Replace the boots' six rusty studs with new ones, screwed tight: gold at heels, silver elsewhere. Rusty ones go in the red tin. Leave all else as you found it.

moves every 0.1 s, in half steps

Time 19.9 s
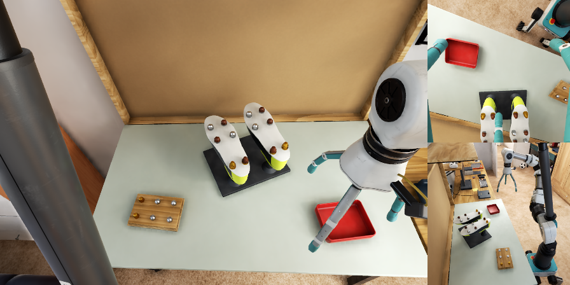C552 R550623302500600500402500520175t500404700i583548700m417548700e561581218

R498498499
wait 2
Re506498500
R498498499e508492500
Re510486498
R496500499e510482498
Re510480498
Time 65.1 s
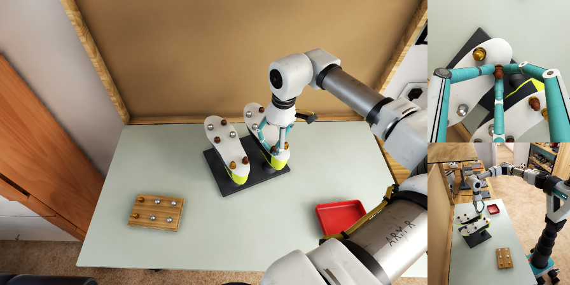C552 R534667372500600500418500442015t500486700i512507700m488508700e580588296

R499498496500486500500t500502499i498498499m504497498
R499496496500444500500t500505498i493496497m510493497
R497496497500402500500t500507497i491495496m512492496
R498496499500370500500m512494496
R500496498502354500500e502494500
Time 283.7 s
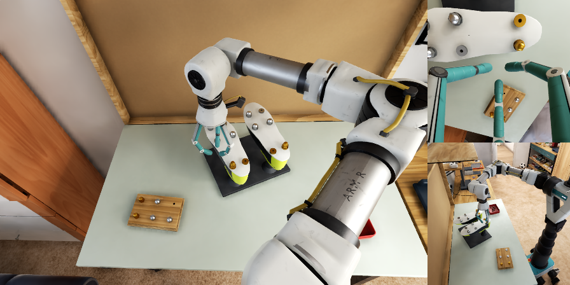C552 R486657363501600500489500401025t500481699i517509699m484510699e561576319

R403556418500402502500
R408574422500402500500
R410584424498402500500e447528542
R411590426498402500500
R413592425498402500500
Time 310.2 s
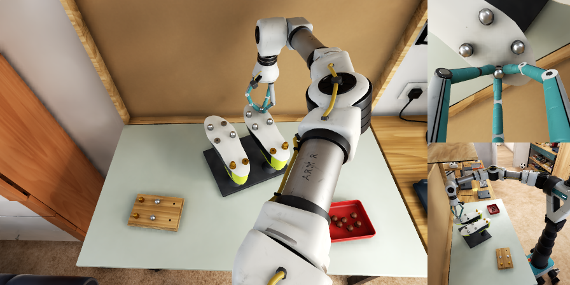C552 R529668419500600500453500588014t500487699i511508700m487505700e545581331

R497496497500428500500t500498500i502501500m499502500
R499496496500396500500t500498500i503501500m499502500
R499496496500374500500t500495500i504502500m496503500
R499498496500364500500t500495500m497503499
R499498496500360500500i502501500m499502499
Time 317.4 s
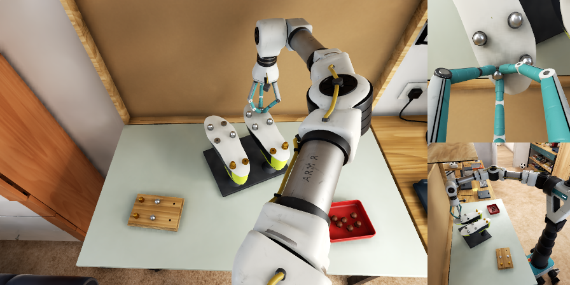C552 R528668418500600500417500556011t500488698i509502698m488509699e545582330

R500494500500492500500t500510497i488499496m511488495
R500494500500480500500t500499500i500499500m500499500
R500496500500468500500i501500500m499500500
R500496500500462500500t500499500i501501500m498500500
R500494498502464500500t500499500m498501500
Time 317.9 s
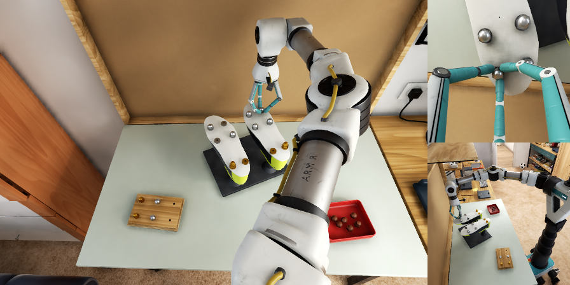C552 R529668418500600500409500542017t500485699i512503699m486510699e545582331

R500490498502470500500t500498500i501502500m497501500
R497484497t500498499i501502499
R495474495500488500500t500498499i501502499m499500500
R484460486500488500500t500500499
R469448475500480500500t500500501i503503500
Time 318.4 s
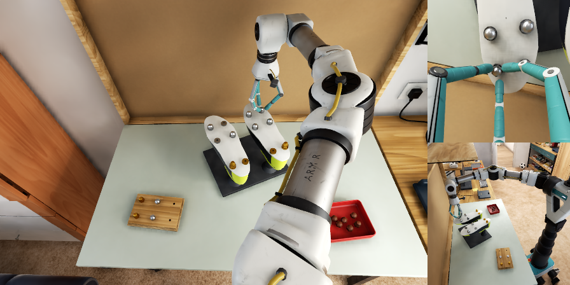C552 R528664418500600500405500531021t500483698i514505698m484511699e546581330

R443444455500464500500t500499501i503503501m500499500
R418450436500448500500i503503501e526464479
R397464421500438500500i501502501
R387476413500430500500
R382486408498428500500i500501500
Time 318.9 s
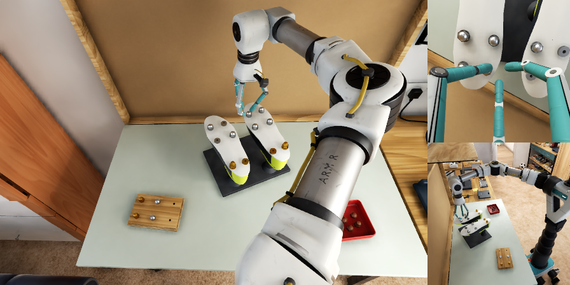C552 R511657405500600501400500494024t500481699i516509700m484510699e551574326

R379492407498428500500i500501500
R379496407498428500500
R377498407500428500500m499500500
R377498407500426500500
R379498407500426500500e477492514
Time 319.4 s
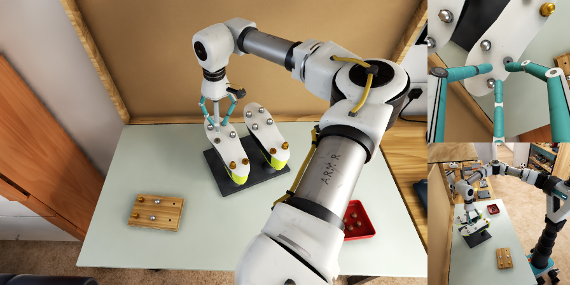C552 R487656388500600501415501447025t500481699i516509700m483510699e551572326

R380504409498426500500e471494518
R382514410498428500500e466498521
R389534415498428500500e457512527
R395556420498428500500e454522530
R400574422500428500500e450528531
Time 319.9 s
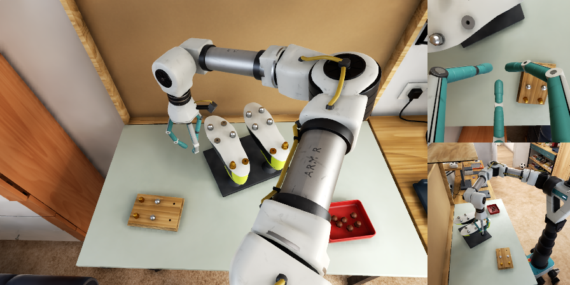C552 R466662371500600500450500413025t500481699i516509700m483510700e544572331

R403584426500428500500
R405590427500426500500
R407592427500426500500
R407592427499426502500
R407592427500428502500
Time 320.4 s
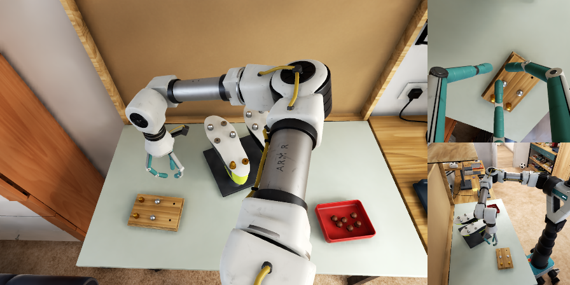C552 R447680358501600500498500400025t500481699i516509700m483510700e530579337

R410588430500430502500
R413584435500434502500
R430568446500446500500
R448550460500460500500e451528510
R469528475e470514505
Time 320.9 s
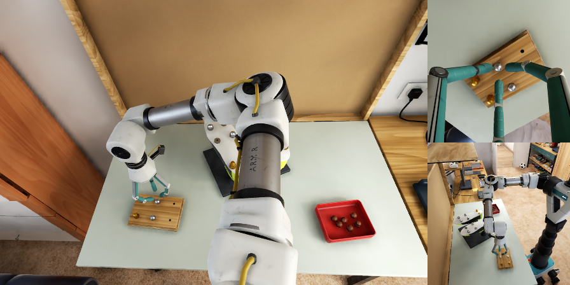C552 R433695347501600500536500407025t500481699i516509700m483510700e515588342

hold
hold
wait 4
R500498498
R500498500
hold
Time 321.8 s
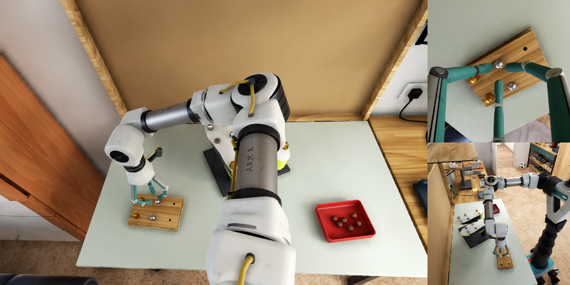C552 R432696346500600500538500408025t500481699i516509700m483510700e514589342

hold
hold
R500512498
R500526498500498500500
R500538498
R500540498
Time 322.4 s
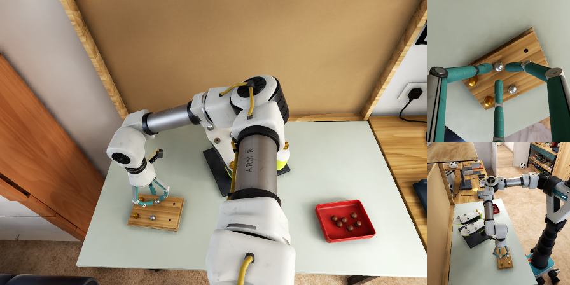C552 R432699346500600500539500408025t500481699i516509700m483510700e513591342

R500536498
R500528498
R498518499
hold
hold
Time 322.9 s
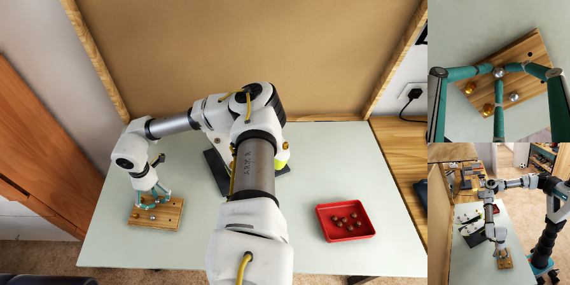C552 R432705346500600500539500408025t500481699i516509700m483510700e512594342

Rt500502500i498499500m502498500
R500498498t500504500i496497500m504497500
hold
Rt500504500i496498500m504498500
Rt500504500i495498500m504498500
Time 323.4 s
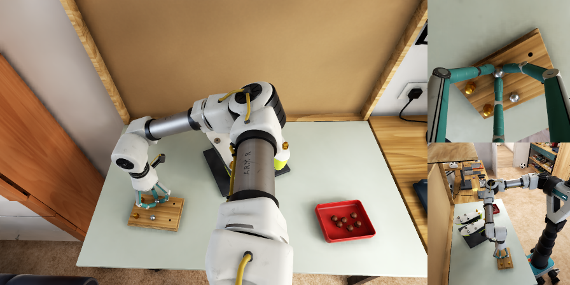C552 R432705346500600500539500408016t500485699i513507700m487507700e512594342

Rt500504500i495498500m505498500
Rt500502499i496497498m505497498
Rt500506498i491494496m510495496
hold
Rt500506498m508496497
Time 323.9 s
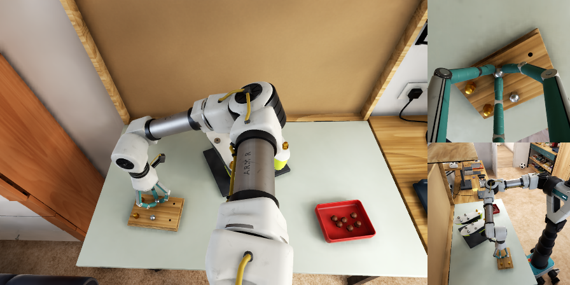C552 R432705347500600500539500408013t500487699i512506700m489507700e512594342

Ri491496497
Rm508495497
hold
hold
R499490496
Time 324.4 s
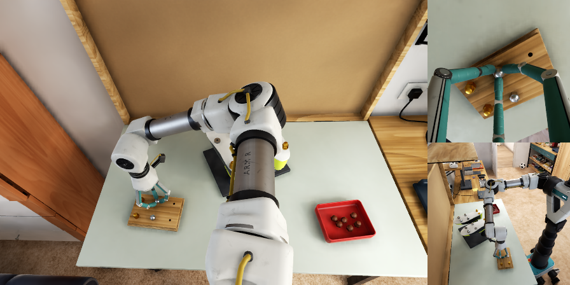C552 R432705346500600500539500408013t500487699i511506700m488507700e512594342

R500482498
R500474498500498500500
R502470501500492500500
R515458511500472500500
R532444521500448500500
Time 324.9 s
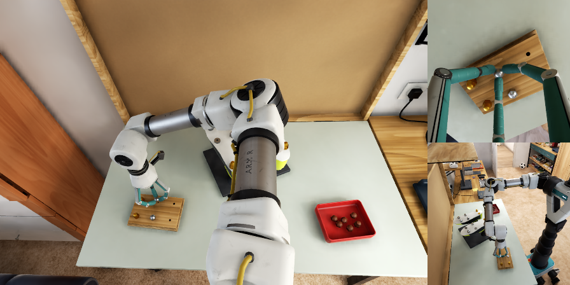C552 R433701347500600500543500410013t500487699i511506700m488507700e514592342

R552430534500414500500
R567422545500388500500e572450484
R577420552500370500500
R582418555500362500500
R585418557500358500500
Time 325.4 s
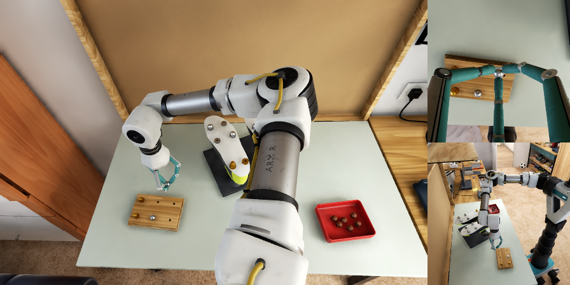C552 R445687356500600500591500459013t500487699i511506700m488507700e527583339

R585416557500358500500
R585418557500356500500e570466468
R585418557500356500500e566470467
R585418557502356500500
R585420557502356500500
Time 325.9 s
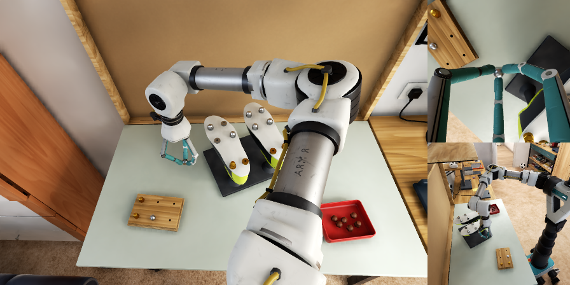C552 R462671368499600500586501552013t500487699i511506700m488507700e541577332

R587430558501356498500
R590442562500356498500
R592462563500360498500i492494496e543498473
R590476562500370500500
R574488549500394500500
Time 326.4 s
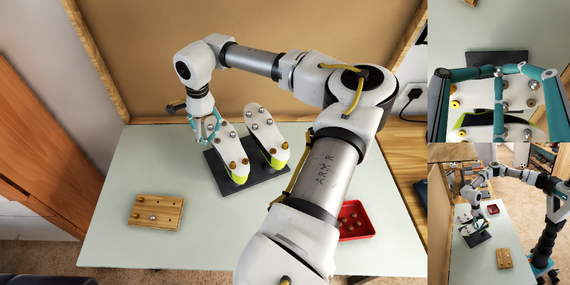C552 R480661380500600500508500600013t500487699i511506699m488506700e551575327

R555492536502422500500
R532496521501452498500
Ri492496497
hold
hold
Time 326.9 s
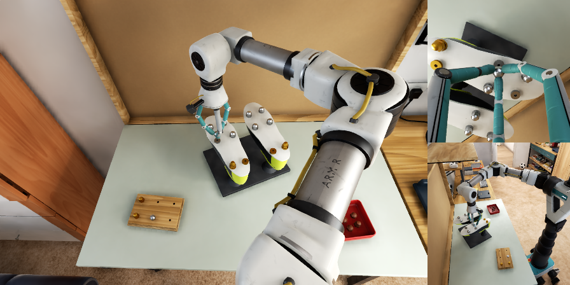C552 R488660385500600500473500596013t500487699i511506699m488506700e553576325

hold
hold
R497508497t500509497i488493496m512493495
R497518497t500510496i487493495m513492494
R499528496
R500532498
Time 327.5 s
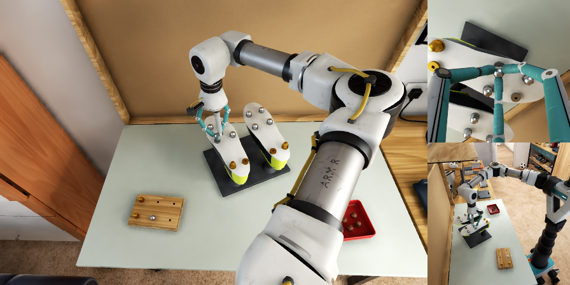C552 R488663385501600500473500596013t500487698i511506699m489506699e553577326

R500528498t500509497i487492495
R498520499500508502500
R497510497500544502500
R499504496500586502500e502498500
R499498496500618500500
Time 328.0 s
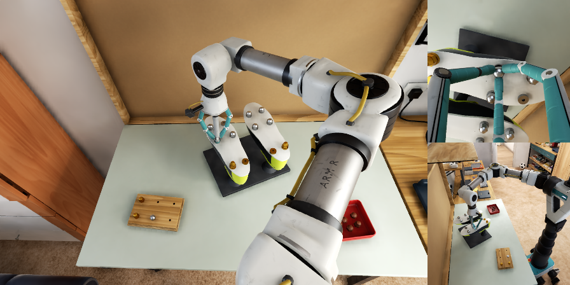C552 R488667385500600500499500600013t500487698i512505699m489507699e553579326

R499498496500634500500
R497498497500642500500
R497498497500644500500i486493494m512491495
R498498499500644500500e500496502
R498500499500644500500
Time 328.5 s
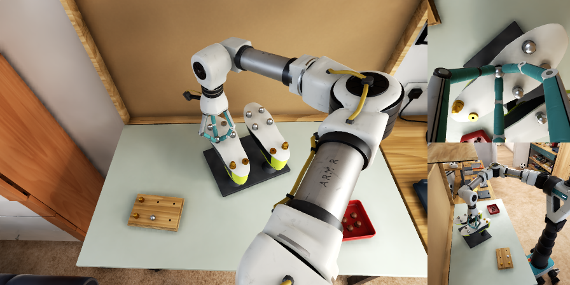C552 R488667385500600500580500560013t500487698i511505699m489507699e552578326

R500498498500644500500
R499498496500646500500
R499498496500646500500i486494495m512491495
R497500497500646500500e500494498
R497500497500644500500
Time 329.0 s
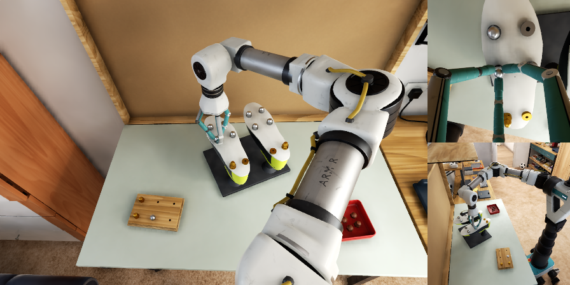C552 R488667385500600500594500467013t500487698i511506699m489506699e552577326

R497498497500644500500
R497500497500644500500
R497498497500644500500
R497498497500644500500e496494501
R498498499500644500500
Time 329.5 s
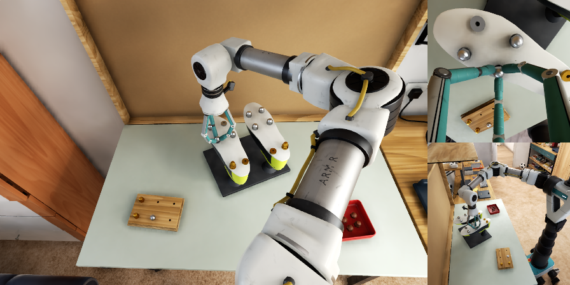C552 R488667385500600500526500403013t500487698i511506699m489506699e552576326

R498500499500644500500
R497500497500646500500
R499500496500646500500e498496500
R498500499500646500500
R498498499500644500500
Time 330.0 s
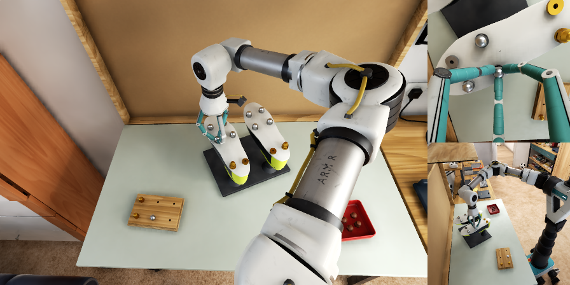C552 R488667385500600500434500425013t500487698i511506699m489506699e552574326

R498498499500644500500e498494500
R500500498500644500500
R500500498500644500500m511490495
R500500498500644500500e496490501
R500500498500638500500
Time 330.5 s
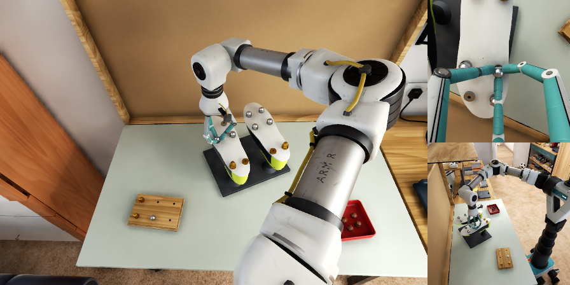C552 R488667385500600500401500511013t500487698i511506699m488506699e551572326

R500498498500602500500
R500500498500560500500
hold
hold
hold
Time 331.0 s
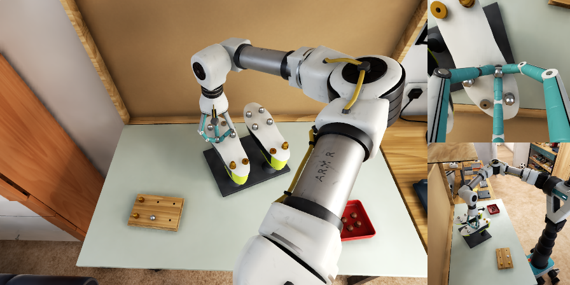C552 R488667385500600500411500545013t500487698i511506699m488506699e551571326

Rm512492495
Rt500507498i490495497m509494497
R500498498500496500500t500502499i496498499m503498499
R500498498500490500500t500499500i501500500m499500500
R500500498500476500500t500499500i501501500m499500500
R500500498500458500500t500498500i502501500m498501500
R499498496500424500500t500498500i502501500m498501500
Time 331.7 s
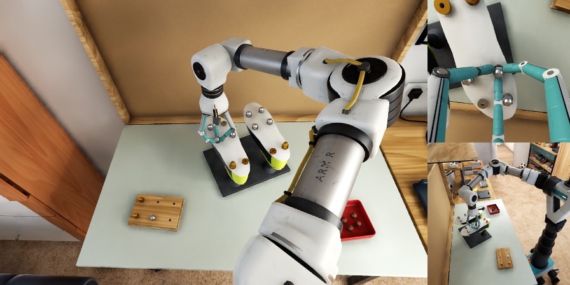C552 R488667385500600500407500536017t500485699i513507699m487507699e551571326

R497498497500392500500t500497500
R497496497500368500500t500499500
R498498499500356500500i502501500m499501500e504512499
R500496498500350500500m499501500
R500498498502350500500t500499500
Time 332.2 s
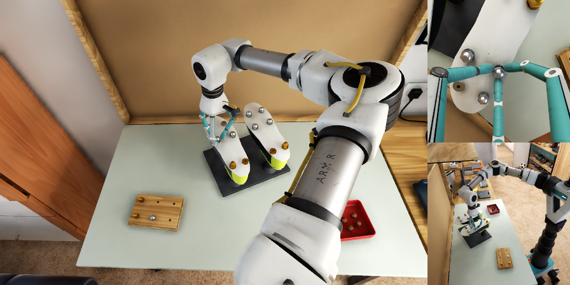C552 R488667385500600500410500456022t500483699i515508699m484508699e551573326

R497496497502348500500t500498501i501501500m499501500e504510499
R497498497502348500500
R497498497500348500500
R497498497500350500500m500501500e502508500
R500498498500350500500
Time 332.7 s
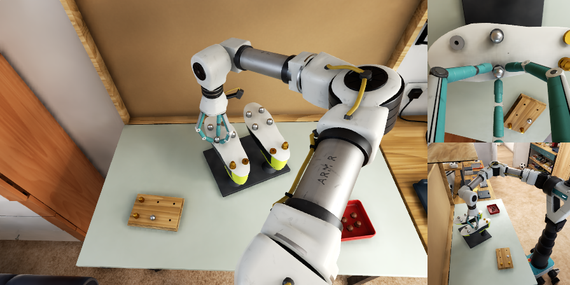C552 R488667385500600500491500400025t500481700i516509699m484509699e552575326

R500498498500350500500
R500496498500348500500
R499498496500348500500e500508500
R500498498502348500500
R497498497502348500500
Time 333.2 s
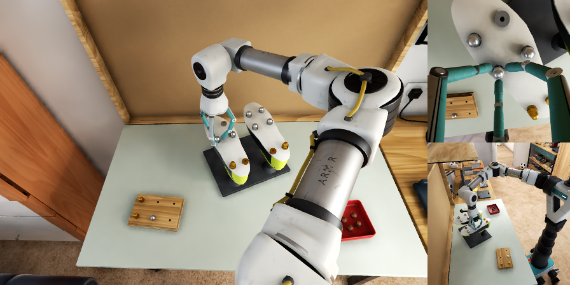C552 R488667385500600500580500440025t500481700i516509699m484510699e552576326

R497498497500348500500
R497498497500350500500
R500498498500350500500e504506499
R500496498500350500500
R500496498500348500500
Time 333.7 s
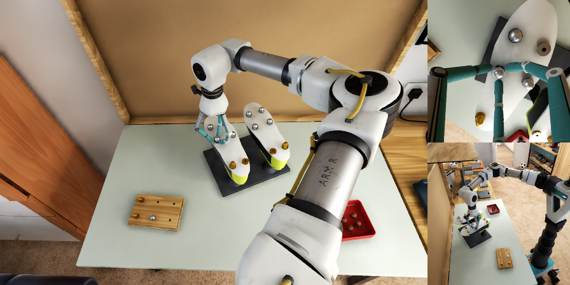C552 R488668385500600500593500536025t500481700i516509699m484510699e552577326

R498496499500348500500
R498498499500348500500e502506500
R499498496500354500500t500503500i498499500m502499500
R499498496500378500500t500505500i496498500m504498500
R499498496500410500500t500505500
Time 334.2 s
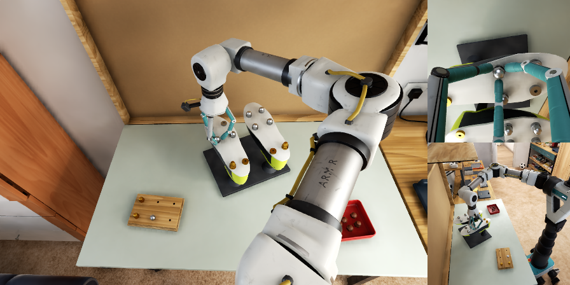C552 R488667385500600500521500598021t500484700i515508699m485509699e552578326

R500498498500442500500t500505500i496498500m504498500
R498498499500468500500t500505500i496498500m504497500
R498496499500490500500t500501500i500499500m504497500
R498498499500514500500t500504498i496497498m504498498
R498498499500556500500t500508497i491494496m510495496
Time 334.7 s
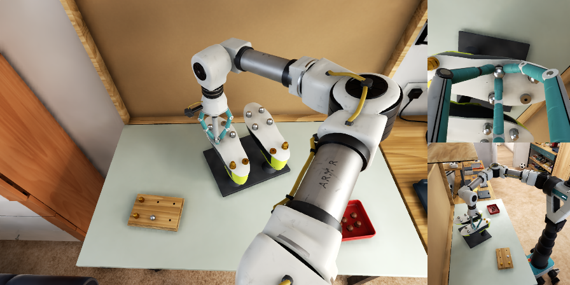C552 R488667385500600500498500600015t500486700i513507700m488507700e552579326

R497498497500596500500t500509497i490494496e500496500
R497496497500626500500
R497496497500640500500
R498498499500646500500t500508497m509494496
R500498498500648500500i490495496m509493496
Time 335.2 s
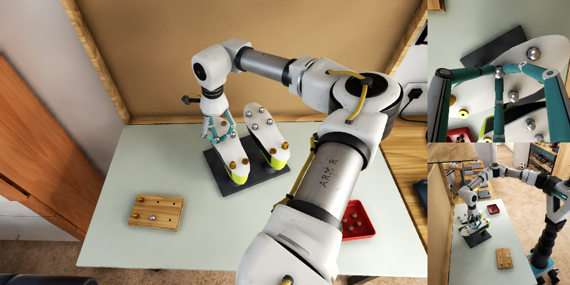C552 R488668385500600500568501573013t500488699i512507699m489507699e552578326

R500498498500648500500t500508497
R500496498500648498500i489495496m510493496e500492500
R500496498500648498500t500509497
R500496498500648498500
R499496496502648500500t500510497i489494496
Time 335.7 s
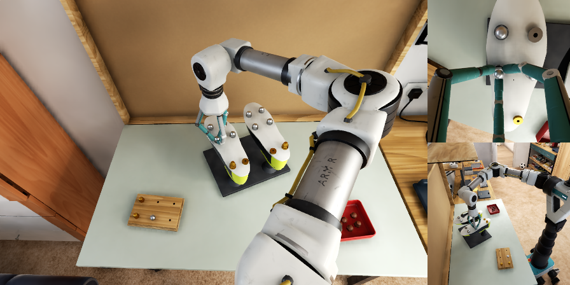C552 R488668385500600499599500483013t500487699i512507699m489507699e552577326

R499498496502648500500m511493496
R499498496500648500500m511493495
R499498496500648500500i488494496
R499496496500648500500m512492495
R499496496500648500500t500511496i487494495
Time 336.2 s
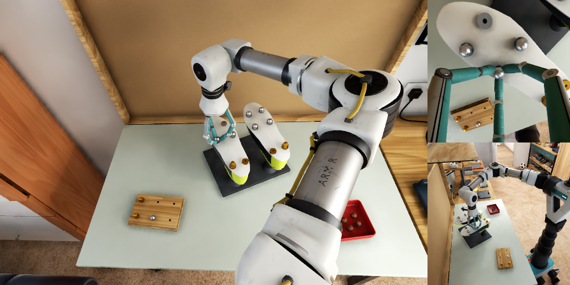C552 R488668385500600500539500408013t500487699i512506699m489507699e552577326

R499496496500648500500
R499498496500648500500
R499496496500648500500
R497496497500648500500
R497496497500648500500
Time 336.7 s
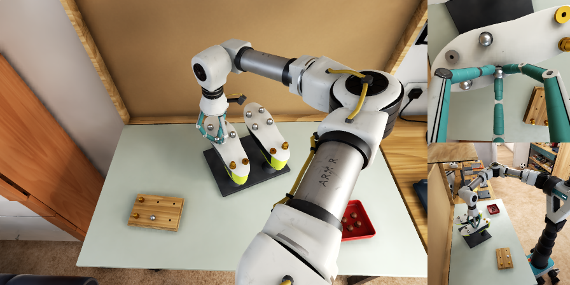C552 R488668385500600500444500417013t500488699i511507699m489506699e552577326

R497496497500648500500
R497496497500648500500
R497498497500648500500
R497498497500648500500
R497496497500642500500
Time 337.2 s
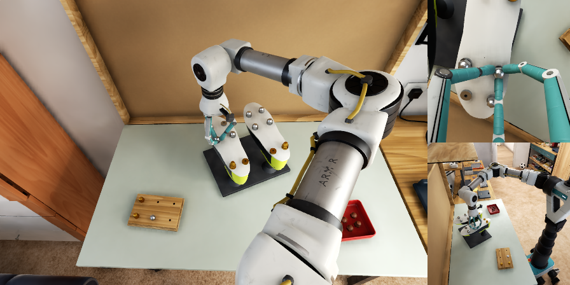C552 R488668385500600500400500502013t500488699i511507699m489506699e552577326

R497496497500604500500
R498496499500562500500
hold
hold
hold
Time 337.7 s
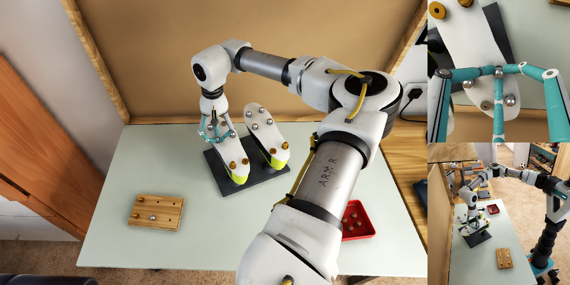C552 R488668385500600500411500546013t500488699i511507699m489506699e552578326

hold
R497496497500496500500t500508497i491495496m510494496
R497496497500490500500t500503499i497498499m503498499
R497496497500476500500t500499500i501500500m499500500
R499496496500460500500t500499500i501501500m499501500
